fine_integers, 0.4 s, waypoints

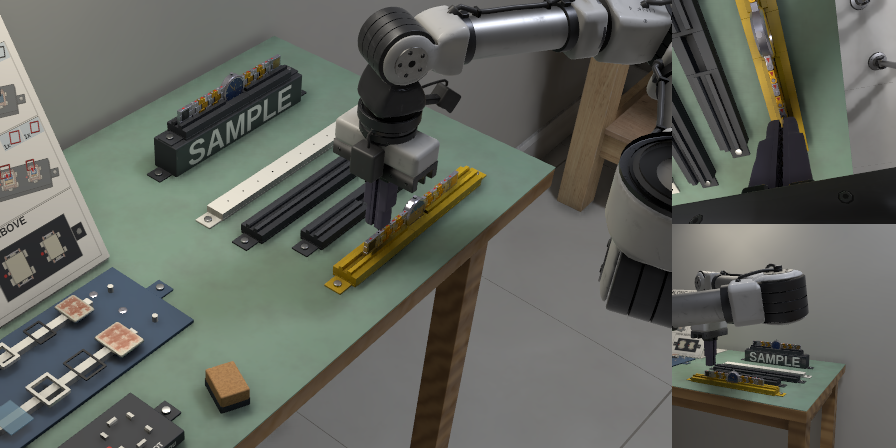R 563 -107 885, 0 -1 -100, -97 24 0, 2. Camera 227 855 1688, 29 -72 -63, -90 -42 7
56290,-10727,88530,19374,-24649,108,210

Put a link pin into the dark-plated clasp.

56285,-10693,87995,19374,-24650,109,26
